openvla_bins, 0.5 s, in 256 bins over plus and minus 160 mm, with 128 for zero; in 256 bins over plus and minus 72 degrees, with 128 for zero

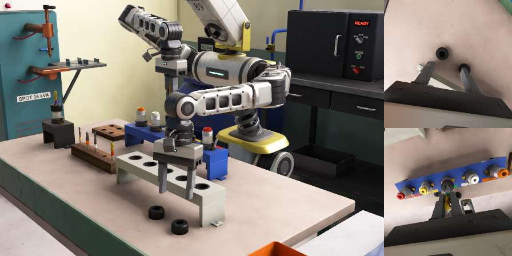R -69 -111 1572, 0 96 28, -67 -21 72, 13. L -39 153 1146, -6 98 19, -89 -14 43, 63. Base. Camera 561, 0 -96 -28

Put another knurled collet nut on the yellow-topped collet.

128 129 128 128 128 128 0 133 162 119 127 136 130 147 128 128 128
